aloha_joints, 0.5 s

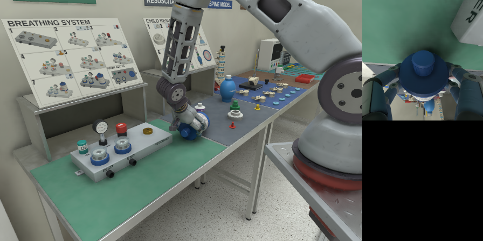R joints 44 47 117 -73 37 64, 479 -442 48, -36 -44 -82, 77 -64 1, 75, tips 18 -44 146, 18 47 146, -18 48 147, -18 -44 146. Torso joints 508. Base. Camera 633 385 472, -12 -90 -42, -99 13 0
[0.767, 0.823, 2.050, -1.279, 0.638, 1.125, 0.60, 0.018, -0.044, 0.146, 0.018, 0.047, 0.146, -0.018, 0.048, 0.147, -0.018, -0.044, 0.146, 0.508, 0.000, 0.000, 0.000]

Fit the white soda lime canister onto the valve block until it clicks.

[0.759, 0.789, 2.059, -1.263, 0.647, 1.015, 0.47, 0.018, -0.004, 0.135, 0.018, -0.011, 0.126, -0.018, -0.011, 0.127, -0.018, 0.014, 0.123, 0.508, 0.000, 0.000, 0.000]
